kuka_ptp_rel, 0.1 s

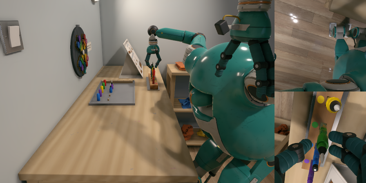R joints -57 61 89 109 -79 101 160, 139 -625 131, -4 0 -100, 100 3 -4, 23, tips 0 -21 146, 12 20 146, -12 20 147. L joints 170 105 -82 130 -34 116 -17, 242 285 309, 0 0 -100, 0 -100 0, 126, tips 0 75 145, 12 -74 147, -12 -74 147. Torso joints 360. Base. Camera 580 645 441, -23 -91 -35, -97 25 0

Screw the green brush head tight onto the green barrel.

R: PTP_REL {A1 0.54, A2 0.16, A3 0.42, A4 -0.08, A5 -0.33, A6 0.74, A7 -8.38}
R: GRIP(23.3)
